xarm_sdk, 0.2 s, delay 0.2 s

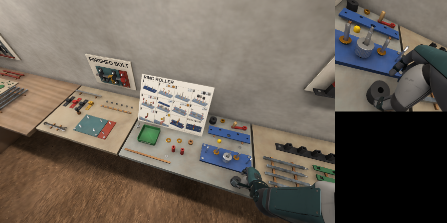R 358 299 66, -9 19 -98, 90 44 0, 34, tips 15 13 124, 15 81 125, 6 44 74. Base. Head 66 49. Camera -28 244 774, 27 60 -76, 91 -41 0
arm.set_servo_cartesian([358.0, 299.1, 65.7, 179.9, -12.1, 116.1])
arm.set_gripper_position(300)
arm.move_thumb(15.3, 13.4, 124.2)
arm.move_index(15.0, 80.7, 125.3)
arm.move_middle(6.4, 43.8, 74.1)
base.move(0.0, 0.0, 0.0)
head.move(65.9, 49.0)

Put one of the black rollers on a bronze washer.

arm.set_servo_cartesian([358.6, 298.8, 61.1, 179.9, -12.0, 116.1])
arm.set_gripper_position(299)
arm.move_thumb(15.4, 12.8, 124.2)
arm.move_index(14.9, 80.9, 125.3)
arm.move_middle(6.5, 44.0, 73.6)
base.move(0.3, 0.0, 0.0)
head.move(65.7, 49.0)
